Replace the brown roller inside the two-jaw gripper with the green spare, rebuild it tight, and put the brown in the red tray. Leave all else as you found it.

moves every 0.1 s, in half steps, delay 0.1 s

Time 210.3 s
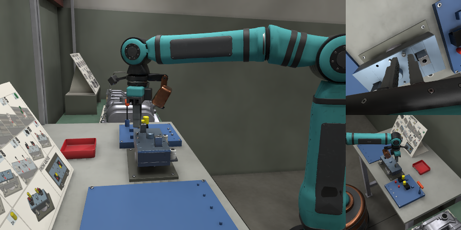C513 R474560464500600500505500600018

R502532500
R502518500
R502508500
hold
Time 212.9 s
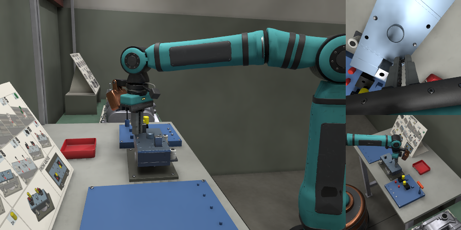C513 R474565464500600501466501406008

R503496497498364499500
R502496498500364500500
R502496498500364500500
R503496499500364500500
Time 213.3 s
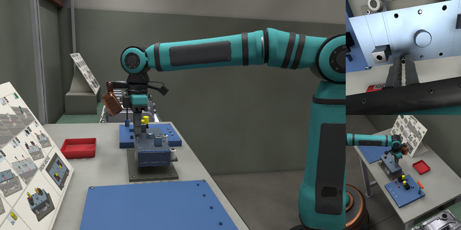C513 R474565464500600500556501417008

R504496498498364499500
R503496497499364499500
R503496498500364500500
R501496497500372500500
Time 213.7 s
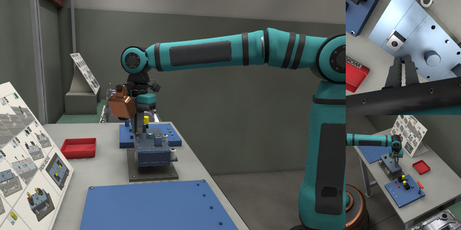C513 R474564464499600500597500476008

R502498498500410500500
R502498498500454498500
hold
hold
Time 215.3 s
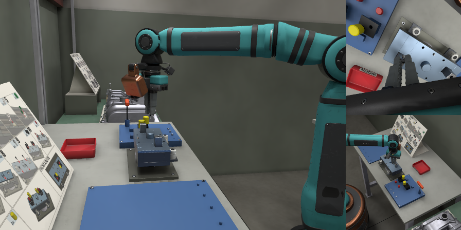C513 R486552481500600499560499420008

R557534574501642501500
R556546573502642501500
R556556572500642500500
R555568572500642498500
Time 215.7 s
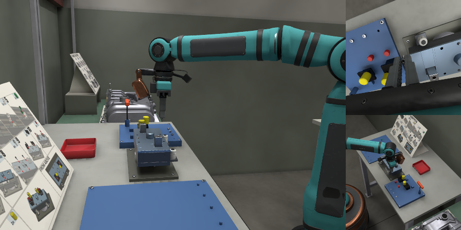C513 R496561495499600499478499403008

R555574570502638498500
R546568560502618499500
R537554545503590501500
R521530527503552500500
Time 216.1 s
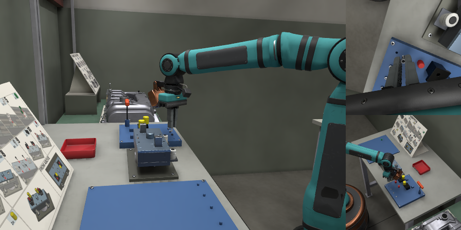C513 R503571504499600499424499435008

R509514511503524500500
hold
hold
hold
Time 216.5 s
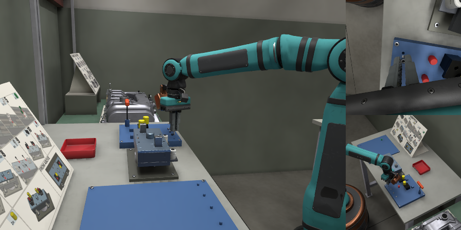C513 R504573506500600500417500444008

hold
R503500499
R503504499
R503508499
R501510498
R501510498
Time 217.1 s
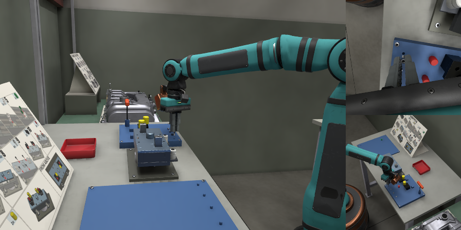C513 R504575506500600500417500444008

R501508498
R501508498
R501510498
R501512498
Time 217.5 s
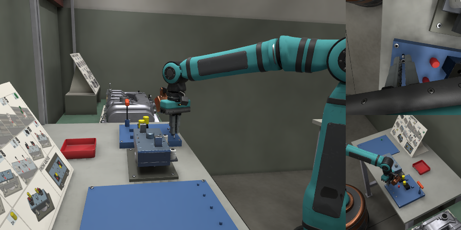C513 R504577506500600500417500444008

R503512499
R503512499
R503512499
R501512498
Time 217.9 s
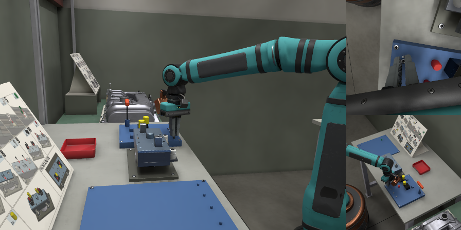C513 R504580506500600500417500444008

R502510497
R502506497
hold
hold
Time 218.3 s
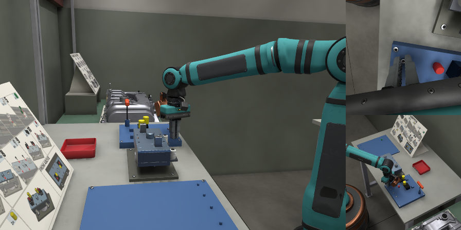C513 R504581506500600500417500444008

hold
R501498498500500500515
R501498498500500500510
hold
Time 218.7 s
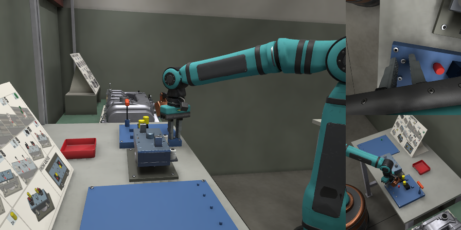C513 R504581506500600500417500444018

hold
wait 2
R501476496500496500500
R496452488500492500500
R490424469500480500500
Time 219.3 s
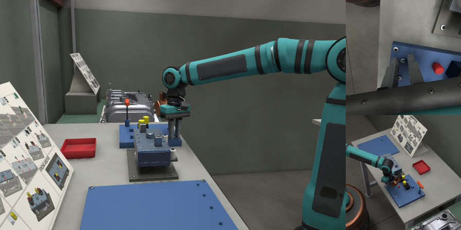C513 R504578505500600500419500442018

R483412448500466500522
R473412427500450500500
R466424411500440500500
R462442400500432500500
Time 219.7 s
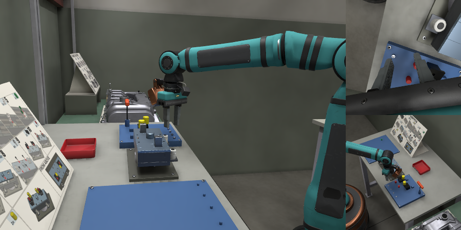C513 R499562492500600501440500420040

R459456394500428500500
R459468391498426501500
R457472389497424499500
R459476389497424499500
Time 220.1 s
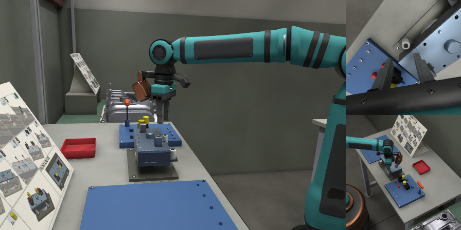C513 R491556473500600501482501402040

R460478395498428500500
R467482411498440500500
R475486432498454500500
R485492461498474500500
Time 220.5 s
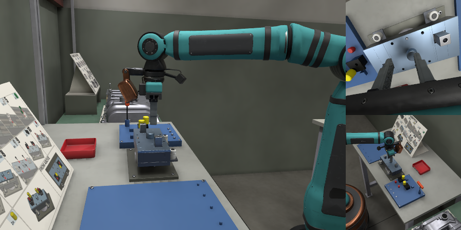C513 R485554458500600501517501402040

R494496483
hold
hold
hold
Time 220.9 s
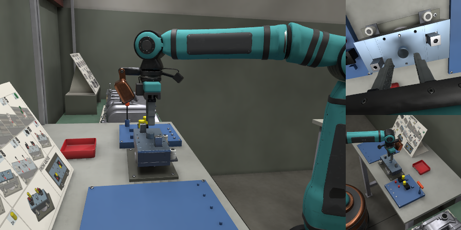C513 R485553457500600500520500402040

R502514500
R500530500
R500546500
R502552498
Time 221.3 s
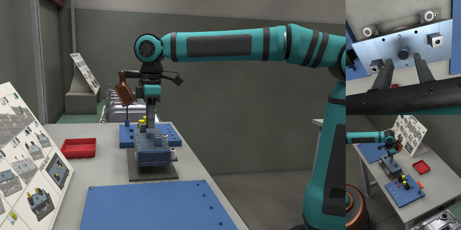C513 R485558457500600500519500402040

R502544498
R504530499
R502514500
hold
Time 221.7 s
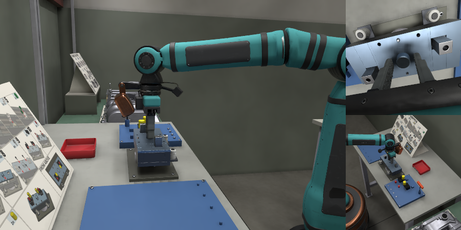C513 R485565457500600500519500402040

hold
hold
R502498498500498500460
hold
hold
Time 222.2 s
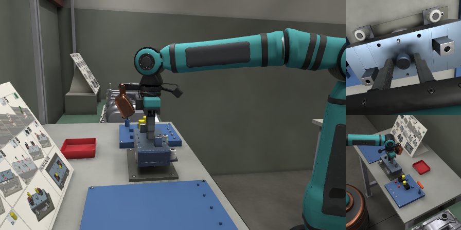C513 R485565457500600500520500402026

hold
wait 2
R502480500
R502464500
R502446500
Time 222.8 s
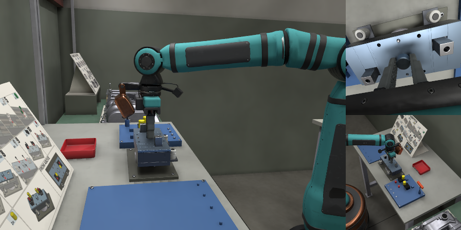C513 R485563457500600500520500402025

R503442496
R508446481
R517456459
R529470426
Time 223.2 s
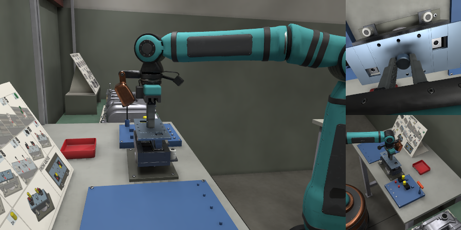C513 R486554454500600500520500402025

R541480398
R547490381
R551492374
R551496374
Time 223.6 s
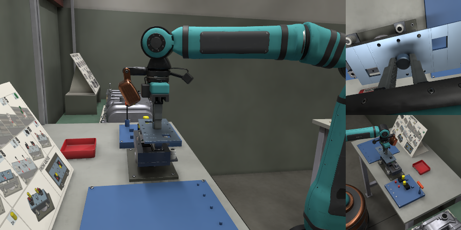C513 R494552432500600501520501402025

R551498374
R550506376
R549516380
R542534396
